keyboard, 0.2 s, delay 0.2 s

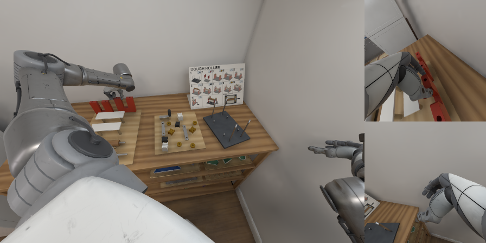R 466 381 239, -11 70 70, 99 1 15, 50, tips 13 18 134, 25 84 135, 6 84 136, -11 84 132. L -430 540 710, -2 98 18, 100 0 9, 24, tips 14 -22 134, 16 -76 135, 7 -47 71, -11 -45 63. Base. Head 36 47. Camera 689, 0 73 68, 100 0 0

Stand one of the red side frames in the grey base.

R> x1 L> d22 r23 s6 e4 x15 middle 0 0 -1
